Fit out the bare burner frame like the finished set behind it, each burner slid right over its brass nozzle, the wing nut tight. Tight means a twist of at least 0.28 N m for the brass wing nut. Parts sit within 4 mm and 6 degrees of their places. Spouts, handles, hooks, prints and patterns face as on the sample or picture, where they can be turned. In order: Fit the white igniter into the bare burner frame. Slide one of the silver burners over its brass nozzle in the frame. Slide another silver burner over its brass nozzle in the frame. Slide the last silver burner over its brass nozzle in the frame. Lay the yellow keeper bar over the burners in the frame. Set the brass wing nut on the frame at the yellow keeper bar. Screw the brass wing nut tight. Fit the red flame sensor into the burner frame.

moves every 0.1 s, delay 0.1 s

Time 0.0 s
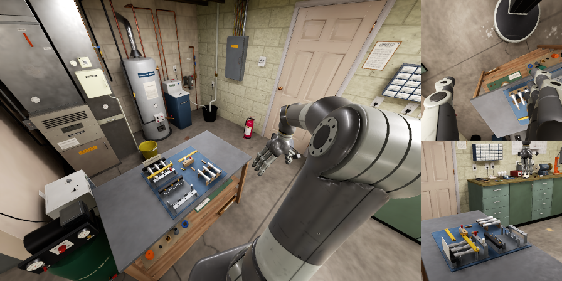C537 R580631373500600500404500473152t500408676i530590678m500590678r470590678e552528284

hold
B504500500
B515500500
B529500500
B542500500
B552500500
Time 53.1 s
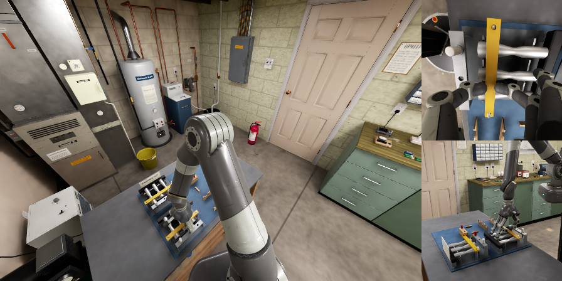C537 R464709335500600501430499571014t500478658i530595676m500516662r470601674e499548321

Rt500495500m500506500
R500499500t500492500i500514492m500510499r500512493
R500494500t500495499i500517491m500507498r500516489
R500486501t500498499i500517490r500513491
R500474504499498500500i500515490
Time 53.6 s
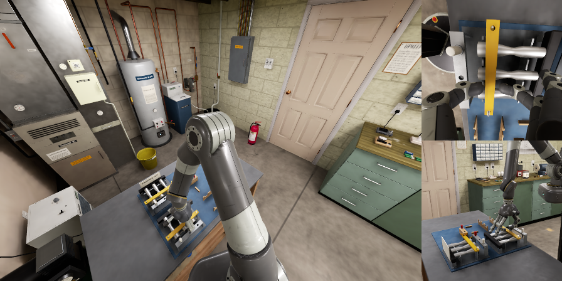C537 R463707335500600501430499571030t500472658i530608669m500525661r470612668e500548320

R500465510499496500500t500501500i500513490r500513490
R498464520500493500500i500510492r500510491
R496469527500491500500r500508493
R497479523499493499500r500505496
R498488515499495499500
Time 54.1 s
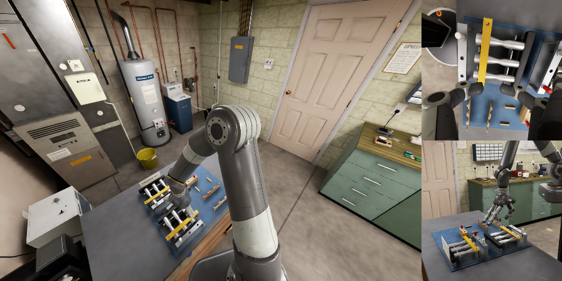C537 R462690344499600501422499563030t500472657i530623658m500526661r470620661e513541317

R499494507500497500500i500501499r500504496
R500498502
Rr500501499
hold
Rt500500501
Rt500493508i500495504m500507507r500495504
Rt500475518i500485512m500527517r500485512
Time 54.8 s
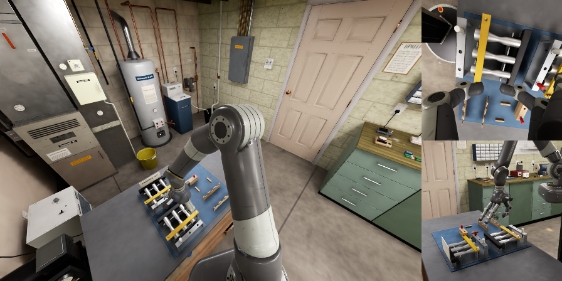C537 R462688347500600500420500560030t500472658i530625657m500526661r470625657e515540317

Rt500454520i500474517m500550518r500474517
Rt500449512i500472517m500554509r500472517
Rt500461503i500480511r500479511
Rt500476497
Rt500488497m500506499
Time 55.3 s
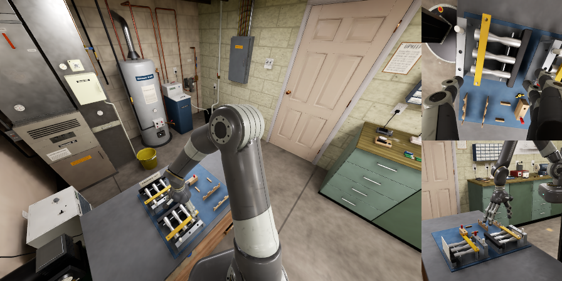C537 R462688347500600500420500560142t500419679i530595676m500585679r470595676e515540317

hold
R500500501t500502499i500495500m500496500r500495500
R499501506500499500500t500511500i500487500m500488500r500488500
R499502512500498500500t500511499e503506510
R498503517500496500500t500509499i500490499m500490499r500490499
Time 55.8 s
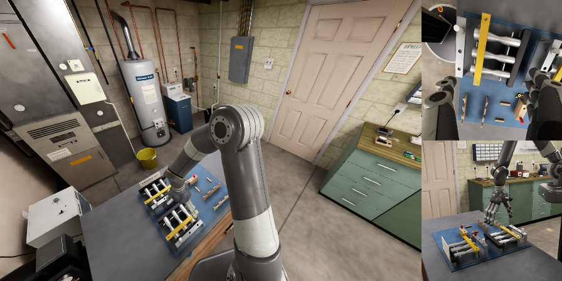C537 R462688348500600500420500560148t500413677i530585679m500584679r470584679e515541318

R498503520500495500500t500507499i500490499m500490499r500490499
R497503521500495500500t500507500i500489500m500489500r500489500
R497503522500495500500t500507500i500488500m500488500r500488500
R497503522500495500500t500507499i500488500m500488500r500488500
R497503522500495500500t500507499i500488500m500488500r500488500
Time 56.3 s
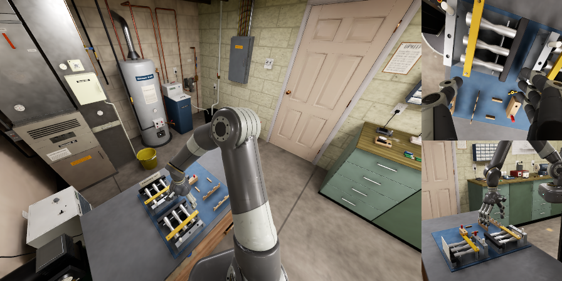C537 R460690360500600500414500552115t500426676i530565678m500565678r470565678e516547327

R497503521501495500500t500508500i500488500m500488500r500488500
R497503522501496500500t500509500i500488500m500488500r500488500
R498503521500496500500t500510500i500488500m500488500r500488500
R498503522500495500500t500511500i500488500m500488500r500488500
R498503522500495500500t500511500i500488500m500488500r500488500
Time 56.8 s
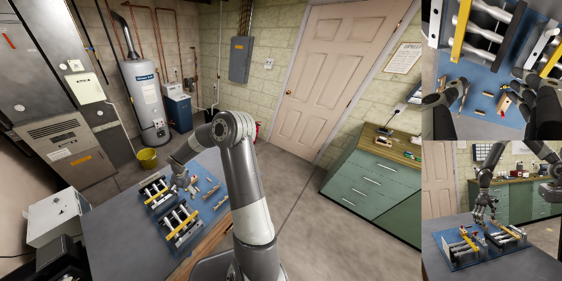C537 R458691372500600499410501543085t500438676i530547678m500547678r470547678e516553333

R497503522501495501500t500511500i500495500m500495500r500490500
R497503521501495501500t500510500i500495500m500495500r500495500
R497504521500495500500t500512500i500496500m500496500r500497500
R497504522500495500500t500512500
R497505521501495500500t500503500i500499500m500499500r500499500
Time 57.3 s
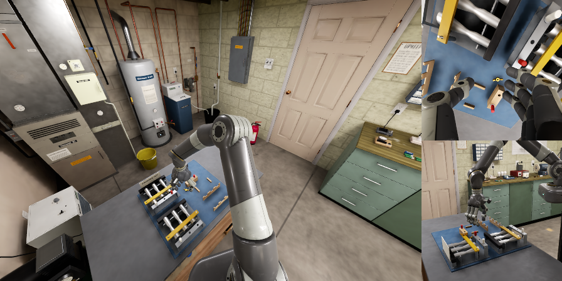C537 R456693383500600500406500535062t500452676i530537678m500537678r470537678e516559338

R498508521501495500500t500507499i500495499m500495499r500495499
R497513519500495500500t500504500i500499500m500499500r500499500
R497521515500495500500t500507499i500497500m500497500r500497500
R498526511501495500500t500515497i500494499m500494499r500494499e498522514
R500521505501496500500t500502500i500501500m500501500r500501500e500516510
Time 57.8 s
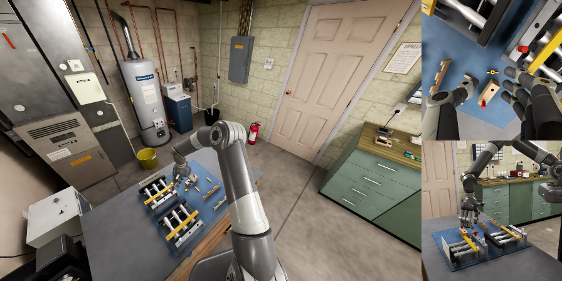C537 R455701394500600500403500525048t500462676i530533678m500533678r470533678e514571346

R501512502e499508505
R500505500e499502501
hold
hold
Rr500501500
